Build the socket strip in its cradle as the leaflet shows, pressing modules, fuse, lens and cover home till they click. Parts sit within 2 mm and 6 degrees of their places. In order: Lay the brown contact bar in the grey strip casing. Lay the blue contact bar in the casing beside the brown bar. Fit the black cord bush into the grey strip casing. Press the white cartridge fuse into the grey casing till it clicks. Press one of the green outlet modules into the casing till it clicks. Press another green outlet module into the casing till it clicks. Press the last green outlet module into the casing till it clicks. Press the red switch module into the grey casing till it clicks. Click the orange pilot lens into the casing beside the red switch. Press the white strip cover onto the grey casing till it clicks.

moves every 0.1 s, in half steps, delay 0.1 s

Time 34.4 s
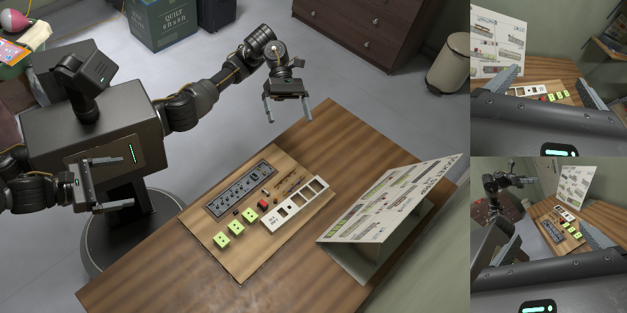C555 R442705375588529537536508407110e345706304 L549710430517529406405478476110e521740531

hold
R500498500 L500498500
R500492500e500492500 L500492500e500492500
R500484500e500484500 L500484500e500484500
R500476500e500476500 L500476500e500476500
R500470500e500470500 L500470500e500468500
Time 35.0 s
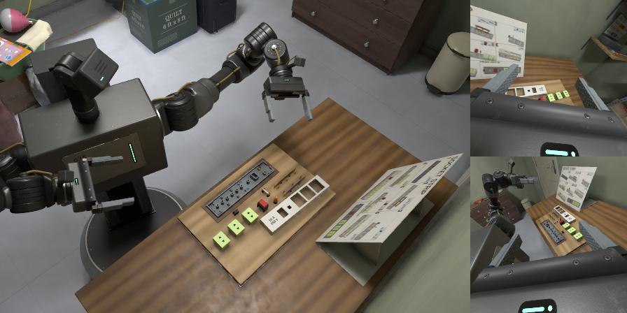C555 R442703375588529537536508407110e345703304 L549707430517529406405478476110e521737530

R500460500e500462500 L500460500e500462500
R499454501e500456500 L500452500e501456499
R499446501e499450501 L499446501e504450498
R500450500e499454501 L499450499e504454498
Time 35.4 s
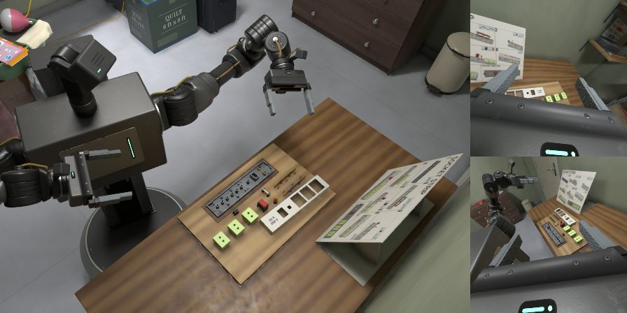C555 R442695375588529537536508407110e345695304 L549699430517529406405478476110e522728530

R499462499e500464500 L499464499e500464500
R499464499e500462500 L500464500e500464500
R500460500e500458500 L500458500e499458501
R500458500e500458500 L500456500e500458500
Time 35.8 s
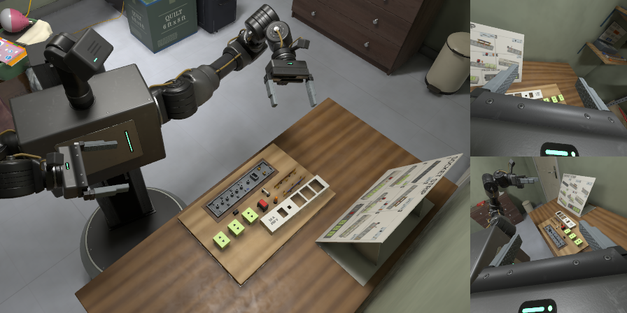C555 R442686375588529537536508407110e345686304 L549691430517529406405478476110e522720530

R499458501e500458500 L499458501e500458500
R500458500e500458500 L500458500e500460500
R500458500e500458500 L500458500e500458500
R500460500e500460500 L500460500e500460500
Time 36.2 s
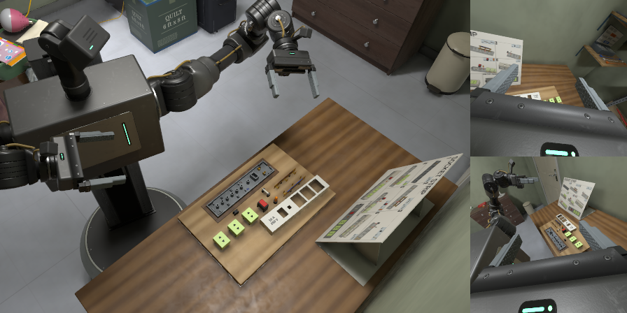C555 R442678375588529537536508407110e345678304 L549682430517529406405478476110e522712530

R500458500e500460500 L500460500e500460500
R500462500e500462500 L500462500e500462500
R500460500e500460500 L500460500e500460500
R500460500e500460500 L499458499e500460500
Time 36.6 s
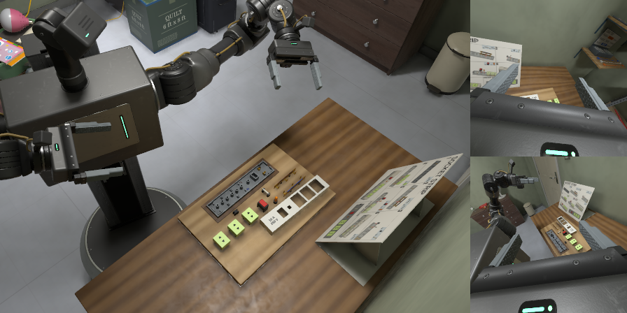C555 R442670375588529537536508407110e345670304 L549675430517529406405478476110e522704530

R500460500e500462500 L499460499e500460500
R499464499e500464500 L500464500e500464500
R499462499e500462500 L500462500e499464501
R500460500e500458500 L500460500e500460500
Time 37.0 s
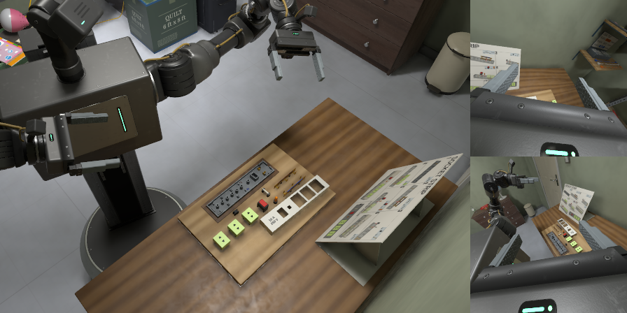C555 R442662375588529537536508407110e345663304 L549667430517529406405478476110e522696530

R499458501e500458500 L499458501e500458500
R499462501e501460499 L499462501e499462501
R500458500e501458499 L500456500e499456501
R500454500e500454500 L500452500e500454500
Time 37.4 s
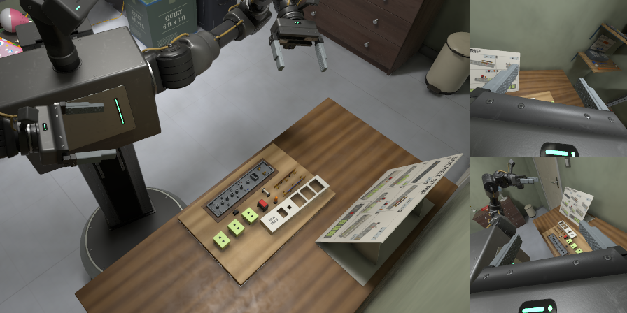C555 R442654375588529537536508407110e345654304 L549659430517529406405478476110e522688530

R500454500e500456500 L500454500e500454500
R500458500e500458500 L500458500e500458500
R500458500e500458500 L500458500e500458500
R500460500e500458500 L500460500e500460500
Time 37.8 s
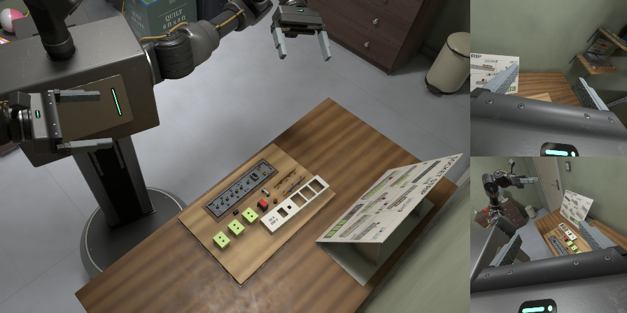C555 R442645375588529537536508407110e345646304 L549650430517529406405478476110e522679530

R499458499e500458500 L499458499e500458500
R499456499e500456500 L499456499e500456500
R500452500e500452500 L500452500e500454500
R499452501e500452500 L500452500e500452500
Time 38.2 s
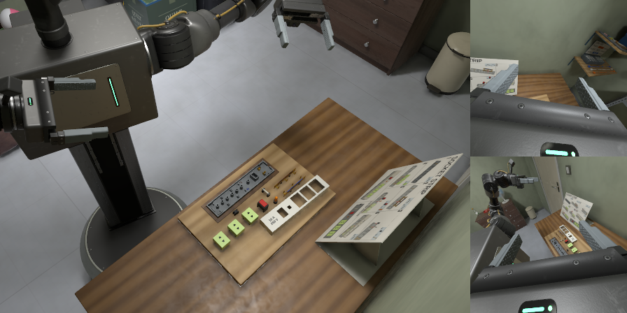C555 R442637375588529537536508407110e345637304 L549641430517529406405478476110e522671530

R499452501e500452500 L500452500e500452500
R500452500e500452500 L500452500e500452500
R500454500e500454500 L499454501e499454501
R500458500e500458500 L499458501e499458501
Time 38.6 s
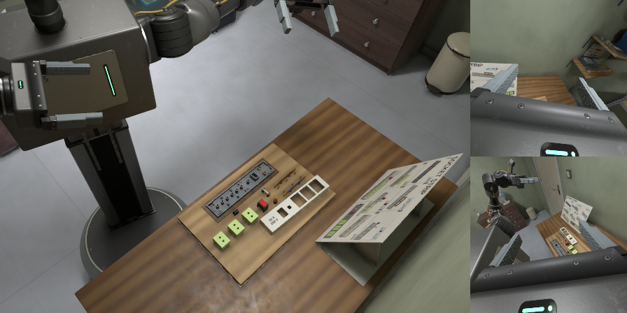C555 R442627375588529537536508407110e345627304 L549632430517529406405478476110e522661530

R500466500e501464499 L500466500e496464502
R500474500e500470497 L500474500e496472502
R500482500e500480497 L500482500e496480502
hold
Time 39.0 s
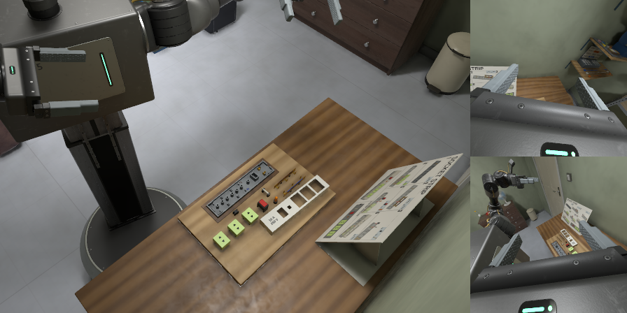C555 R442621375588529537536508407110e345621304 L549625430517529406405478476110e521655531

L499496499
hold
hold
hold
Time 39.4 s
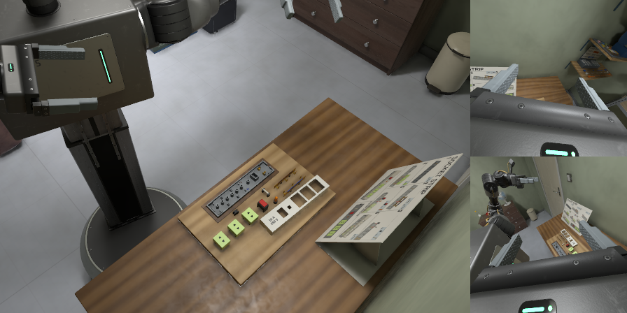C555 R442620375588529537536508407110e345621304 L549625430517529406405478476110e521655531

L500518500502498504460
L500540497503496511460
L501572496508492524460
L503596494512488535460
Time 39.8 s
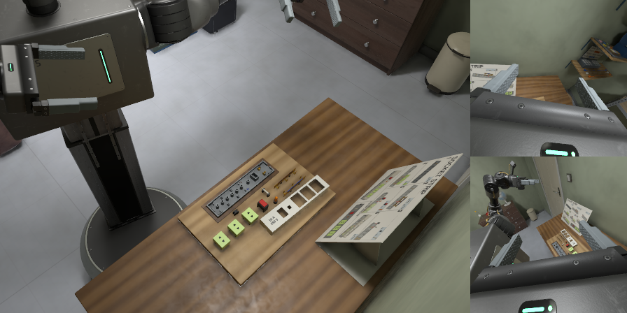C555 R442620375588529537536508407110e345621304 L549630430518531407407474474096e519657532

L501614493513484545460e481520509
L501622493515482552460e486514506
L498620493518480557460e494504503
L500618494521478560469e503494500
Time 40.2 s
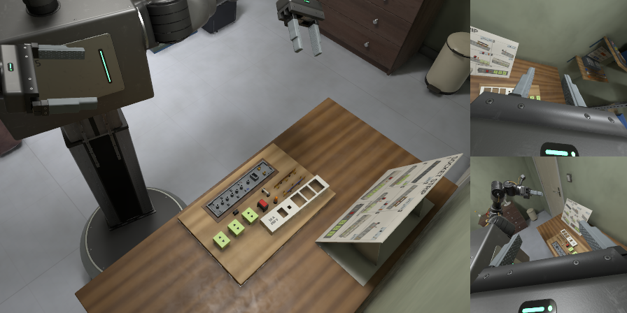C555 R442620375588529537536508407110e345621304 L549653428515545412423450461038e516659533

L500614494524474557500e513484495
L501610496527470554500e525478487
L500606497529466548500e533472481
L499604499533462544500e543468474
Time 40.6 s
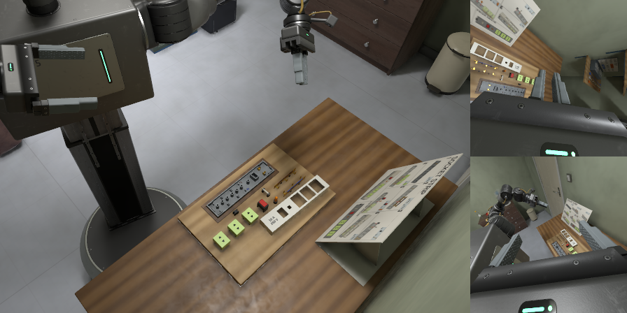C555 R442620375588529537536508407110e345621304 L549676427509564423456434440014e520656531

L500602500536462541500e551466465
L500600500536462541500e560466455
L500600500537458536500e567464444
L501600501540456528500e572468433
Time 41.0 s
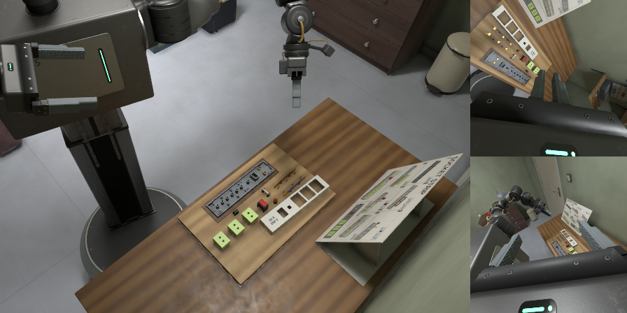C555 R442620375588529537536508407110e345621304 L549696427505582443493443418014e531649523

L503598503542454519500e575468420
L503600503545452513500e580474400
L502604504547452510500
L503606503547452508500
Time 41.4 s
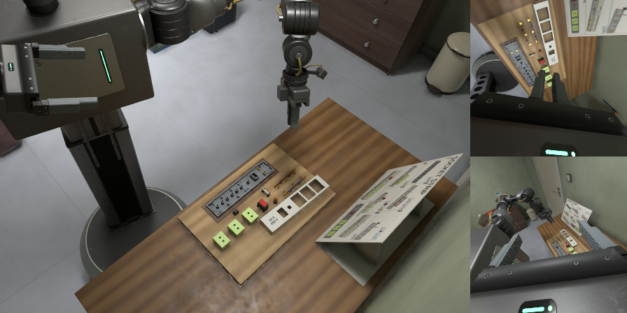C555 R442620375588529537536508407110e345621304 L550716427507596471528470409014e547644504

L503612503544452496500
L507614501542456481500
L507614501537462474500e543546331
L504614501534466474500e529546329
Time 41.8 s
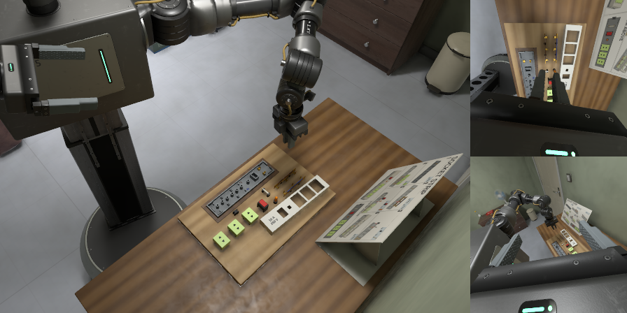C555 R443620375588529537536508407110e345621304 L551739428516599504555494417014e558651473

L506612500529472477500e514540339
L506612500520480483500e496550367
L504610498511490491500
L501606499504496496500
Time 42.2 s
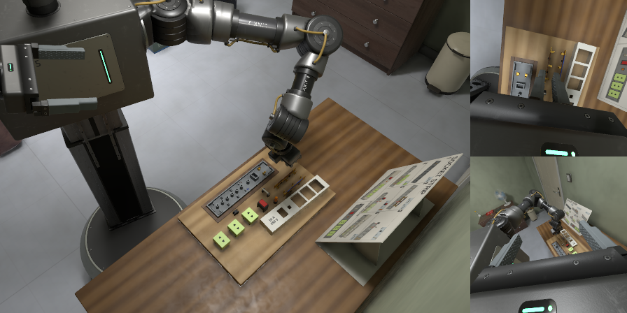C555 R442620375588529537536508407110e345621304 L552762428527593525568500427014e559661447

L501582499
L500558500
L499528499
L497510497
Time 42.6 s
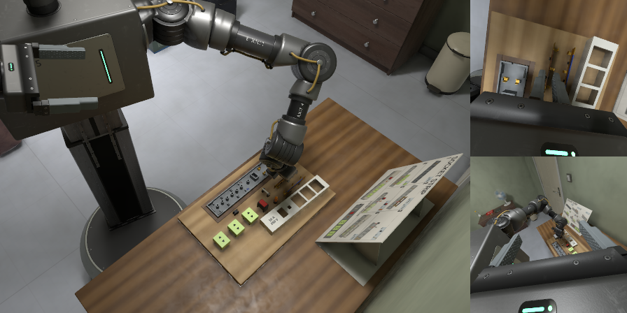C555 R443620375588529537536508407110e345621304 L552778428528592526569500428014e557668443

hold
hold
hold
L503512500
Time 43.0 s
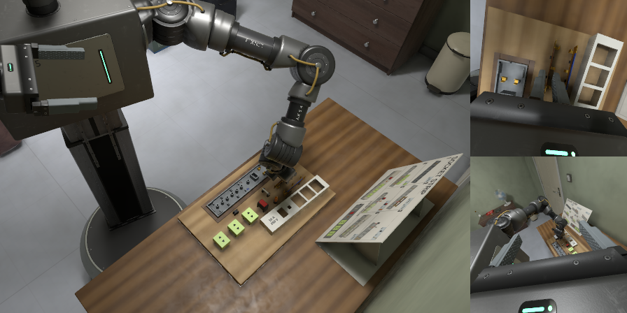C555 R442620375588529537536508407110e345621304 L552778427528593526569500428014e557669443

L501524499
L501526499
L501518499
L500510500
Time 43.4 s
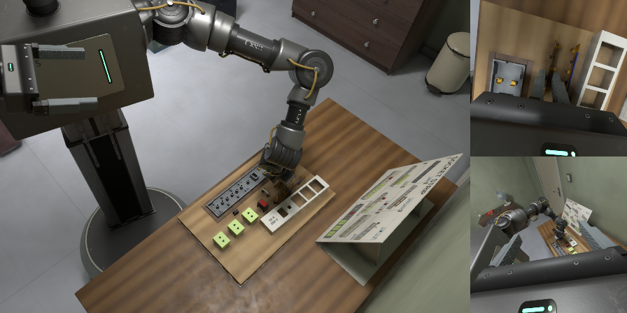C555 R442620375588529537536508407110e345621304 L552782427527593526569500428014e556671442

hold
hold
L500498500500500500486
hold
hold
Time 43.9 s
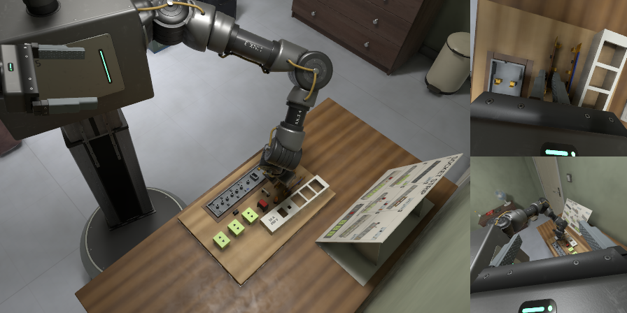C555 R442620375588529537536508407110e345621304 L552783427528593526569500428012e556671442

hold
L500498500
L500484500
L494470497
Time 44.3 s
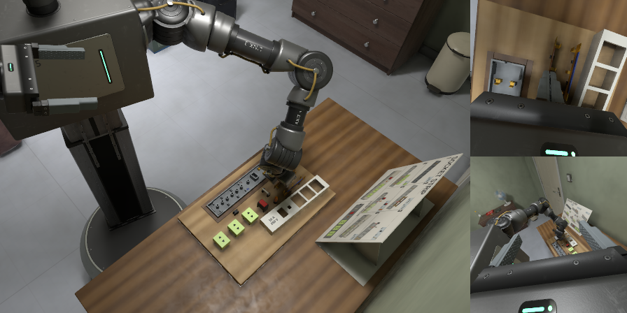C555 R442620375588529537536508407110e345621304 L552782427527593526569500428001e556671442

L473468491
L448476485
L424484474
L406490466
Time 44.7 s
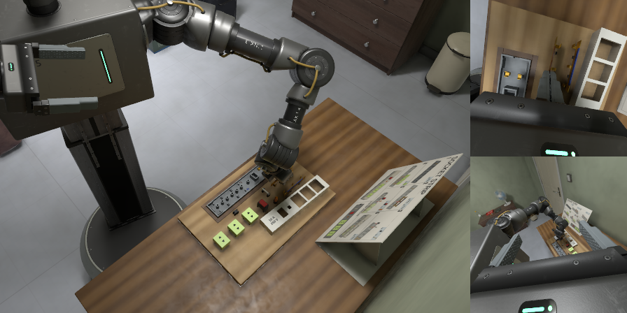C555 R442620375588529537536508407110e345621304 L546777425528593526569499428001e555671438

L398494464e468520401
L396496465e459512384
L396496465e447508374
L395496467e439506374
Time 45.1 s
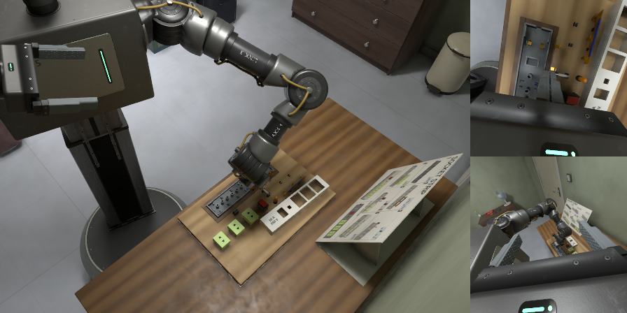C555 R442620375588529537536508407110e345621304 L526776418528593525569499427001e548674417

L398496467e431508383
L405498471e425504392
L424502477e437506418
L447504481e454508447
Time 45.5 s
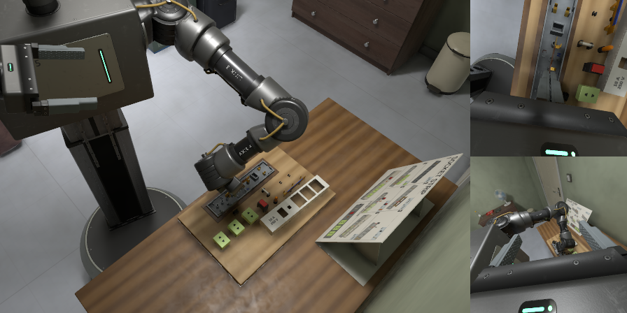C555 R442620375588529537536508407110e345621304 L506775412528593525569499427001e533675396

L471504490
hold
hold
hold
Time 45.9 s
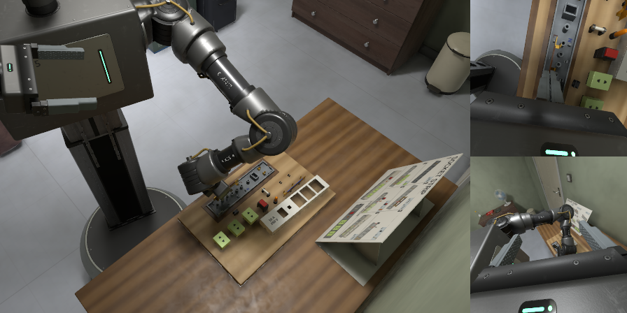C555 R442620375588529537536508407110e345621304 L501776410528593526569500428001e530676393

hold
L500502500
L500508500
L500512500
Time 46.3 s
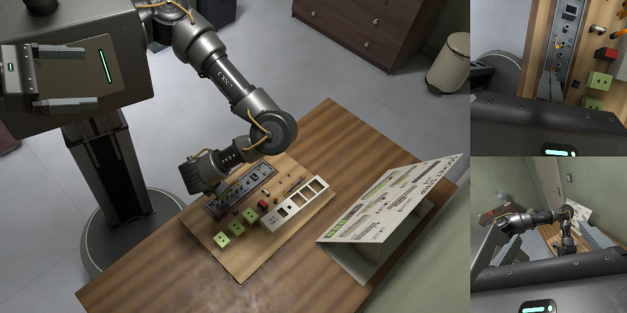C555 R442620375588529537536508407110e345621304 L501776410528593526569500428001e530677393

L500512500
L500512500
L500510500
L500510500
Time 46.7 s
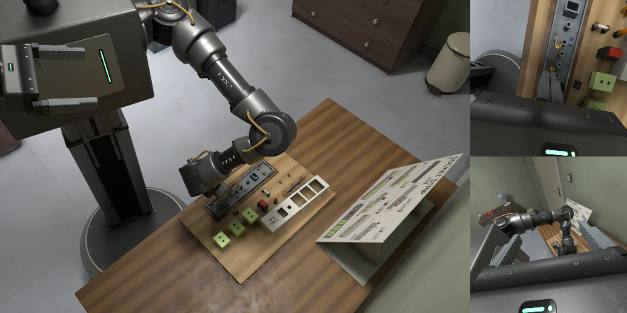C555 R442620375588529537536508407110e345621304 L501779410527593526569500428001e530679393

L500510500
L500512500
L500512500
L500512500
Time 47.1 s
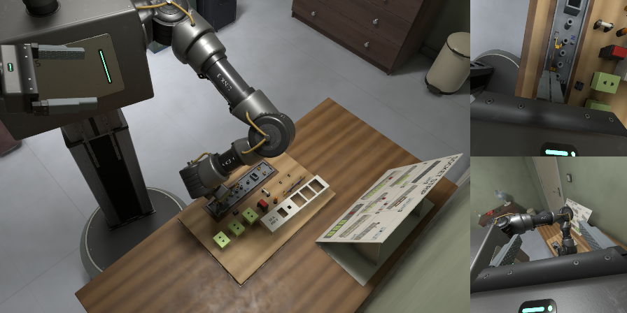C555 R442620375588529537536508407110e345621304 L501781410527593526569500428001e529680394

hold
L500500500
hold
hold
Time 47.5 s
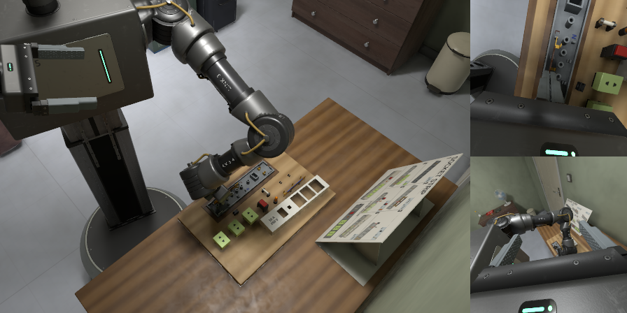C555 R442620375588529537536508407110e345621304 L501782410528593526569500428001e529681394

hold
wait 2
L500500500500500500510
L500500500500500500507
hold
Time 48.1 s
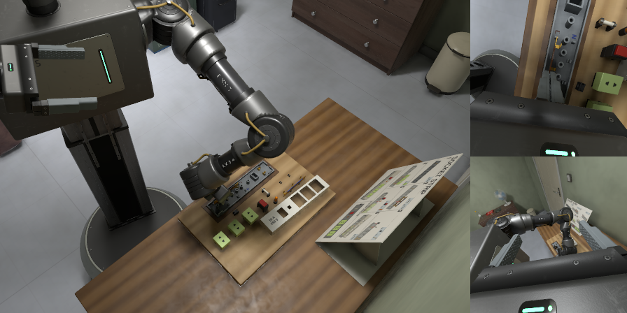C555 R442620375588529537536508407110e345621304 L501782410527593526569500428003e529681394

hold
L501500499
L500488500
L501472501
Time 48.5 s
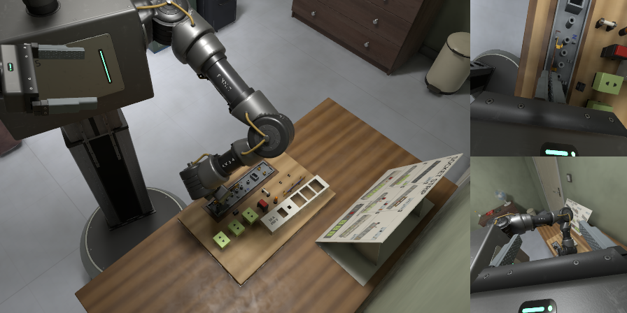C555 R442620375588529537536508407110e345621304 L501781410527593526569500428005e529680394

L516466503
L536472505500500500509
L563482511
L584492514
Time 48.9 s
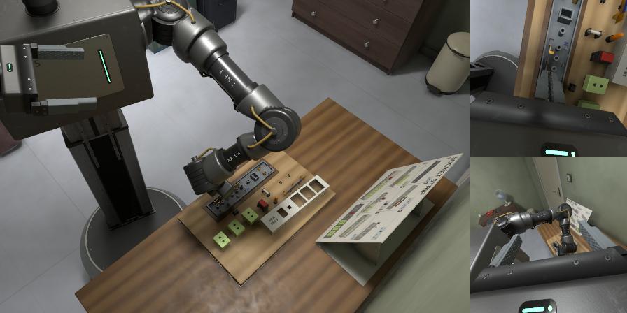C555 R442620375588529537536508407110e345621304 L507776411527593526569500427008e536674398

L601500516
L604504516
L601504516e554478587
L603502515e547482588
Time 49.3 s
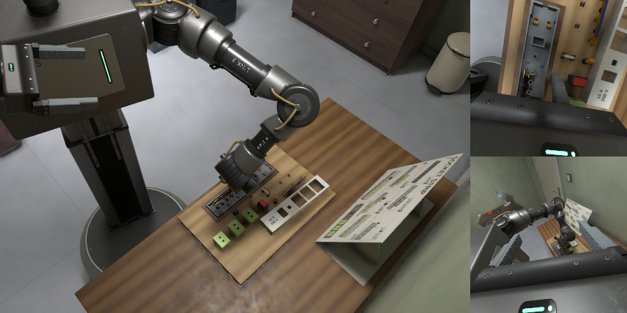C555 R443620375588529537536508407110e345621304 L528776414527593526569500428014e548669414

L601502514e540490590
L604504516e534490585
L601504516e525492574
L594506515e517496564
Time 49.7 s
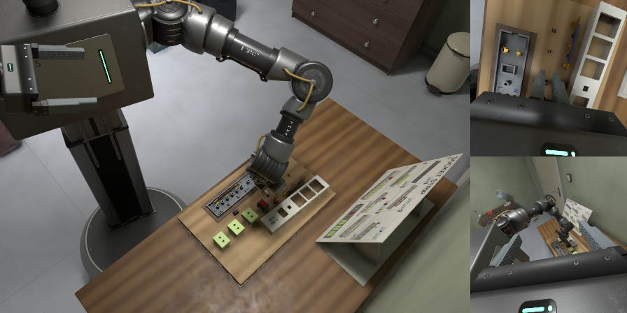C555 R442620375588529537536508407110e345621304 L548777417527593526569500428014e555667430

L576506512e511500548
L554508509
L530506503
hold
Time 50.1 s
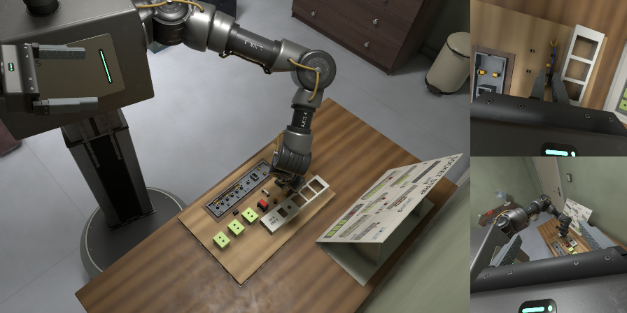C555 R442620375588529537536508407110e345621304 L560778419527593526569500428014e556667436

L503500500
hold
hold
L499514501
L499524501
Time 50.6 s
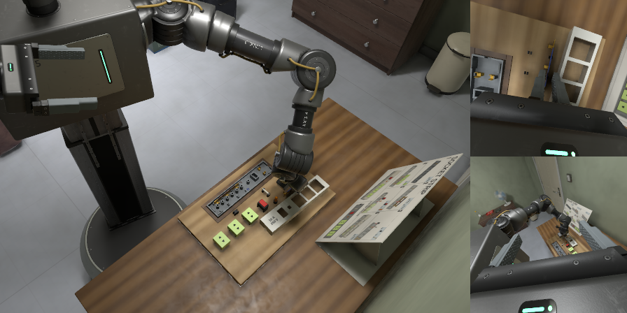C555 R442620375588529537536508407110e345621304 L560778419527593526569500428014e556667437

L499526501
L500518500
hold
hold
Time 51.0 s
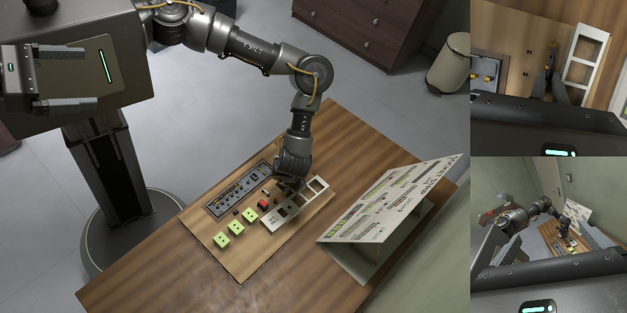C555 R442620375588529537536508407110e345621304 L560783419527593526569500428014e555670435

hold
L500500500500500500486
hold
hold
hold
